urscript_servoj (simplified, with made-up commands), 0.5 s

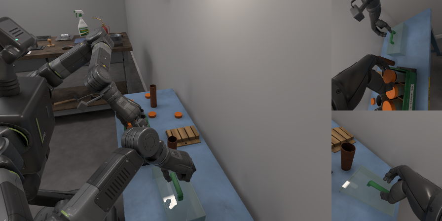R joints 101 67 -81 111 -110 74 -136, 530 -306 137, 0 0 -100, 100 3 0, 34, tips 15 22 124, 24 71 125, 6 71 125, -10 40 66, -21 39 60. L joints 127 13 -97 113 76 -67 56, 421 -78 173, 17 17 -97, -68 73 1, 37, tips 15 -19 124, 24 -71 125, 6 -72 125, -10 -42 56, -22 -41 51. Torso joints 192. Base. Camera 398 -667 659, 21 79 -57, 97 -26 0
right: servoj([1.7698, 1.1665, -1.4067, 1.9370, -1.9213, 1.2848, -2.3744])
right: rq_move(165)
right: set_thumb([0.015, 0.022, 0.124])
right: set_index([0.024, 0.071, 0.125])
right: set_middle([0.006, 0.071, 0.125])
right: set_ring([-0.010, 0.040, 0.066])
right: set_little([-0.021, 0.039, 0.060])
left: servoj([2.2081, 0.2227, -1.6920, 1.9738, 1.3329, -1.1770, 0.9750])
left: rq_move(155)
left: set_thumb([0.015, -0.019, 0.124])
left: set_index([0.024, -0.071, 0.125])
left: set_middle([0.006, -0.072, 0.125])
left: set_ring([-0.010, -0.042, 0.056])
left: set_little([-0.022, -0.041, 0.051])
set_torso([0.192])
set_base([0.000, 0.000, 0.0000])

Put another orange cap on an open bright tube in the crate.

right: servoj([1.7734, 1.1671, -1.4045, 1.9386, -1.9192, 1.2883, -2.3745])
right: rq_move(164)
right: set_ring([-0.010, 0.040, 0.067])
left: servoj([2.1873, 0.2092, -1.7402, 1.9948, 1.2747, -1.1504, 1.0242])
left: rq_move(192)
left: set_thumb([0.015, -0.020, 0.124])
left: set_ring([-0.010, -0.043, 0.056])
left: set_little([-0.021, -0.041, 0.051])
set_torso([0.191])
set_base([0.000, 0.000, 0.0001])
